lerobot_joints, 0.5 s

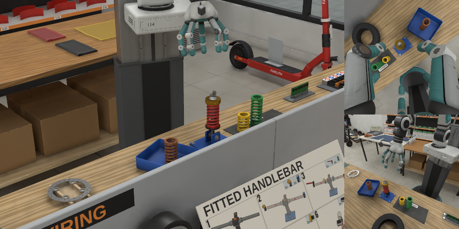R joints 0 15 110 0 36 161, 626 -1 298, 32 0 -95, -90 -33 -30, 117, tips 0 -67 147, 63 -20 147, 39 53 147, -39 54 147, -63 -20 147. Torso joints 818. Camera 2231 -593 878, -87 26 -42, 30 95 -2
{"j1.pos": 0.2, "j2.pos": 15.0, "j3.pos": 109.8, "j4.pos": 0.3, "j5.pos": 36.5, "j6.pos": 160.5, "grip.pos": 74, "thumb_x.pos": 0.0, "thumb_y.pos": -66.9, "thumb_z.pos": 146.6, "index_x.pos": 63.0, "index_y.pos": -20.4, "index_z.pos": 146.7, "middle_x.pos": 38.8, "middle_y.pos": 53.4, "middle_z.pos": 146.8, "ring_x.pos": -38.7, "ring_y.pos": 53.8, "ring_z.pos": 146.8, "little_x.pos": -63.2, "little_y.pos": -20.4, "little_z.pos": 146.9, "t1.pos": 817.9}

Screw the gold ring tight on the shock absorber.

{"j1.pos": 0.3, "j2.pos": 6.5, "j3.pos": 118.7, "j4.pos": 0.7, "j5.pos": 29.6, "j6.pos": 160.2, "grip.pos": 100, "thumb_x.pos": 0.0, "thumb_y.pos": -88.5, "thumb_z.pos": 146.7, "index_x.pos": 84.5, "index_y.pos": -27.4, "index_z.pos": 146.8, "middle_x.pos": 52.2, "middle_y.pos": 71.9, "middle_z.pos": 146.9, "ring_x.pos": -52.0, "ring_y.pos": 71.7, "ring_z.pos": 147.0, "little_x.pos": -84.2, "little_y.pos": -27.5, "little_z.pos": 147.0, "t1.pos": 817.8}
